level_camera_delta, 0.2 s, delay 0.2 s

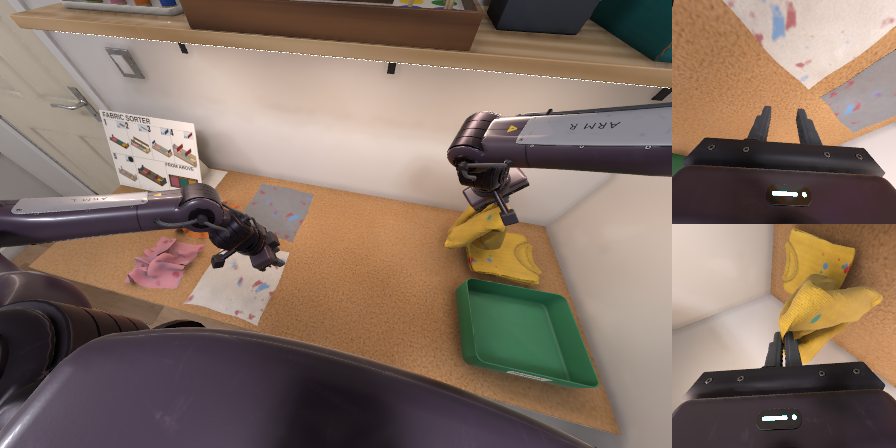R 421 426 384, 69 68 25, -69 72 -6, 4. L -169 580 304, 23 95 21, -44 -9 89, 36. Base. Camera 711, 0 81 59, 100 0 0

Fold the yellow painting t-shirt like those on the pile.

R556500494502515492499 L500500500 B500500500
